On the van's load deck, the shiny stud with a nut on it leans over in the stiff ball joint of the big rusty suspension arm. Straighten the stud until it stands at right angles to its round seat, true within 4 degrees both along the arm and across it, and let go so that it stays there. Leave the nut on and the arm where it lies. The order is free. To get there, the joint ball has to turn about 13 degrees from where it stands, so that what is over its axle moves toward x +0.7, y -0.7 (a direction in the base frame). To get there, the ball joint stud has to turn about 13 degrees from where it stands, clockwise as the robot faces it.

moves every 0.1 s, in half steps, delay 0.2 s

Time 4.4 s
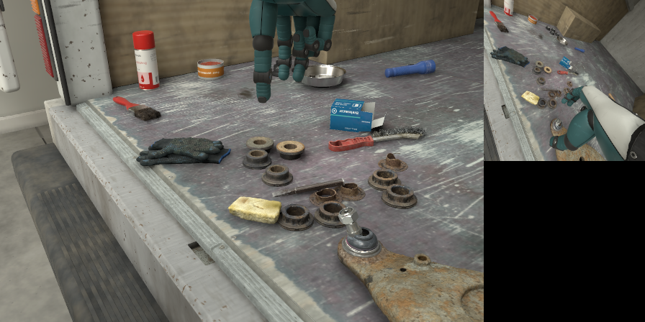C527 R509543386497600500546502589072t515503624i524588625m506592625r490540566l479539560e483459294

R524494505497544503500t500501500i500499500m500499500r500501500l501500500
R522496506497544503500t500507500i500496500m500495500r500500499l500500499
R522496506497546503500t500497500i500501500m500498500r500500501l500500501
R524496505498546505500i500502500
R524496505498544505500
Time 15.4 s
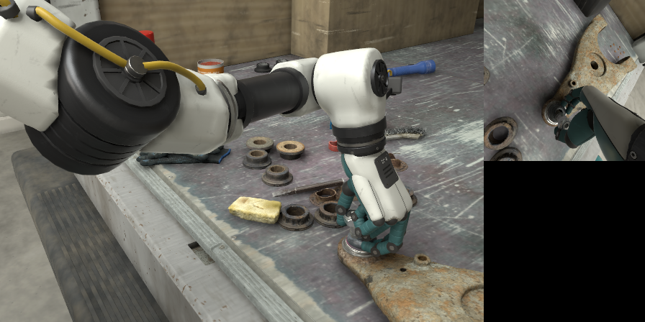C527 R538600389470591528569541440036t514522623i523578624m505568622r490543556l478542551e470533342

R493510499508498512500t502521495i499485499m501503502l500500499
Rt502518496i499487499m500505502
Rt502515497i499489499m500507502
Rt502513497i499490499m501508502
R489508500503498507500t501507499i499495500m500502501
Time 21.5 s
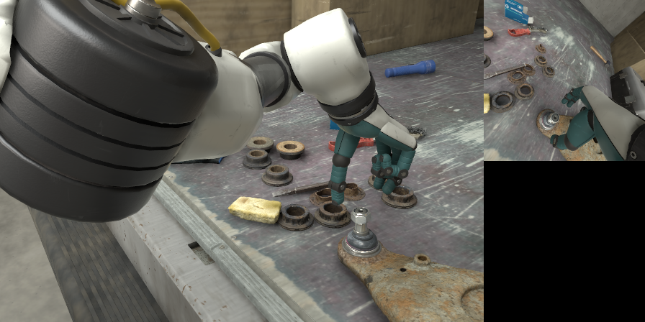C527 R538582391494600496586508550067t515506624i523588625m507588625r490540564l478539558e480519309

R495478498l501500501
R496490500500500500500
R497494499
R497496499
hold
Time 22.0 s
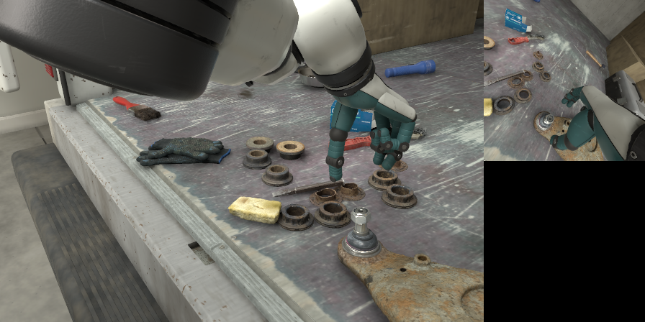C527 R537574390495600497586505550068t515505624i523588625m507588625r490540566l479539560e486505306

hold
hold
hold
hold
hold
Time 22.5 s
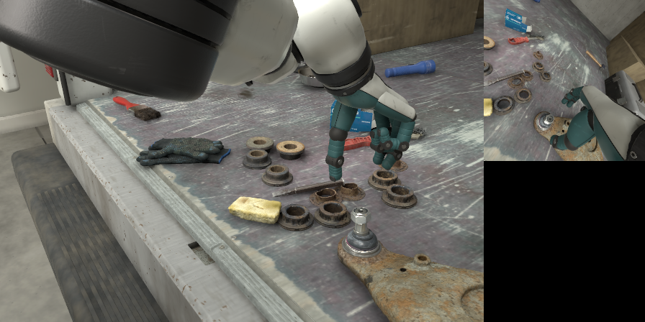C527 R536574390495600497586505550068t515505624i523588625m507588625r490540566l479539560e486505306

hold
hold
hold
hold
hold
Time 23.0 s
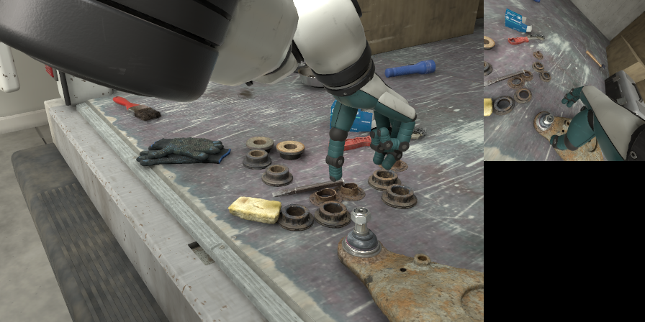C527 R536574390495600497586505550068t515505624i523588625m507588625r490540566l479539560e486505306

done
